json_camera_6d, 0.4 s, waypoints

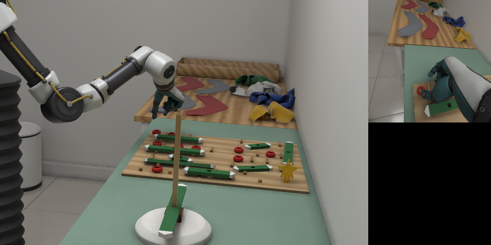R -78 -30 1698, -32 84 45, 61 -18 77, 23, tips 15 20 125, 15 74 125, 6 43 74, -10 40 66, -21 39 60. Base. Camera 513, 5 -96 -27
{"arm": {"position": [-0.078, -0.030, 1.698], "rotation": [-0.730, -0.517, 0.448, 0.606, -0.184, 0.774], "gripper": 0.023, "thumb": [0.015, 0.020, 0.125], "index": [0.015, 0.074, 0.125], "middle": [0.006, 0.043, 0.074], "ring": [-0.010, 0.040, 0.066], "little": [-0.021, 0.039, 0.060]}, "base": [0.000, 0.000, 0.000]}

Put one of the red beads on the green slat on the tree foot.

{"arm": {"position": [-0.077, -0.029, 1.696], "rotation": [-0.721, -0.523, 0.455, 0.616, -0.181, 0.767], "gripper": 0.023, "thumb": [0.015, 0.020, 0.125], "index": [0.015, 0.073, 0.125], "middle": [0.006, 0.043, 0.075], "ring": [-0.010, 0.040, 0.066], "little": [-0.021, 0.039, 0.059]}, "base": [-0.001, -0.001, -0.002]}
